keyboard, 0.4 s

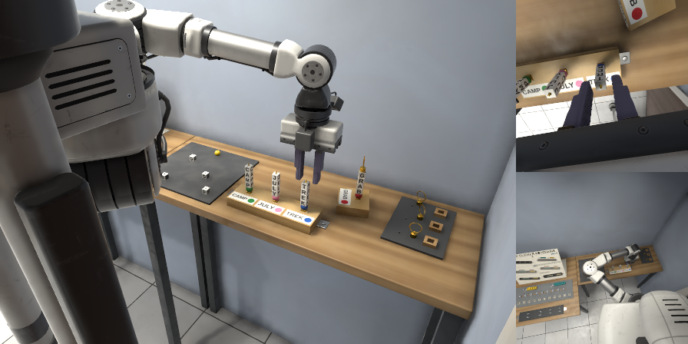R 100 411 662, 0 100 -1, 89 0 -46, 26. Base. Camera 1323, 0 52 85, 100 1 0

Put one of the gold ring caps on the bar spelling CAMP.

> d71 r8 s23 q28 x5
